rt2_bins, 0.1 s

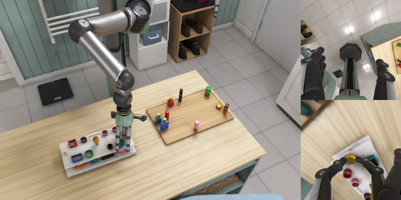R 79 -711 88, 0 1 -100, 1 -100 -1, 23, tips 0 -21 146, 23 101 130, 0 20 149, -23 104 128. L 484 29 315, 0 0 -100, 0 -100 0, 126, tips 0 76 145, 23 -74 147, 0 -74 147, -23 -74 147. Base. Camera 256 -1425 1122, -6 66 -75, 100 10 0

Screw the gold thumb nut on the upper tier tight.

0 128 128 128 127 128 162 207 128 128 128 128 128 128 128 129 128 128 128 128 128 128 128 128 128 128 0 128 128 128 128 128 128 128 128 128 128 128 128 128 128 128
